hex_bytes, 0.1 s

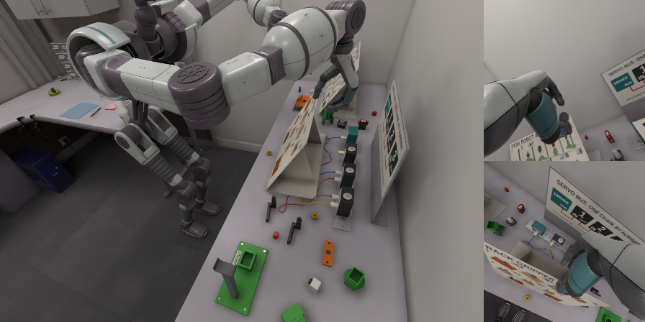R 244 412 735, -49 85 19, 79 53 -32, 39, tips 22 29 153, 30 88 155, 6 89 154. L 341 364 1058, 56 82 -14, -79 58 20, 8, tips 24 -38 133, 26 -78 135, 8 -54 93. Base. Camera 1483, -7 67 74, 99 11 0

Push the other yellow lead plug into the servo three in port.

6F37CD7BE72F7FC81CD128008008008007F38008007F2800800800800800800800EF9800800800800800800800800800800800800
